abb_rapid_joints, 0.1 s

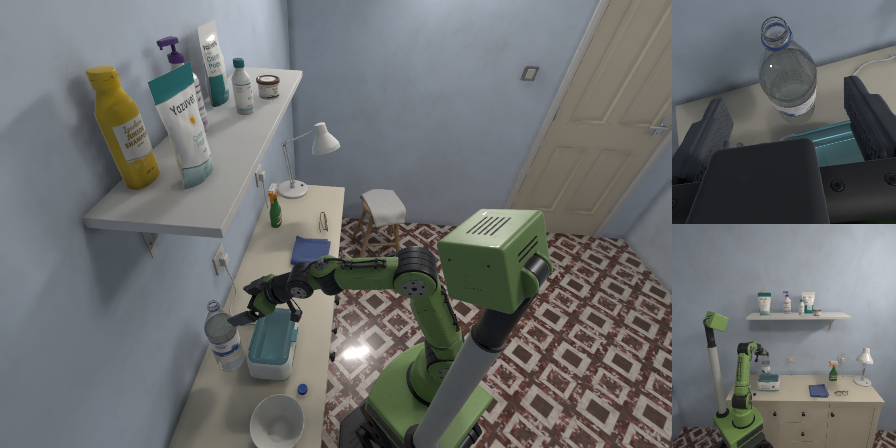R joints -41 19 -3 98 -1 13 1, 448 351 329, 59 48 -64, 63 -78 0, 94. Torso joints 192. Camera -103 532 1081, 56 -52 -65, -65 -76 4
MoveAbsJ [-41.1,18.9,-2.5,98.5,-0.8,12.7,0.7], vmax, fine, tool0;
g_MoveTo 94.0;
Set_torso [192.2];

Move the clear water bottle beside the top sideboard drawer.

MoveAbsJ [-40.8,21.8,-2.4,94.7,-1.3,13.3,0.6], vmax, fine, tool0;
g_MoveTo 91.0;
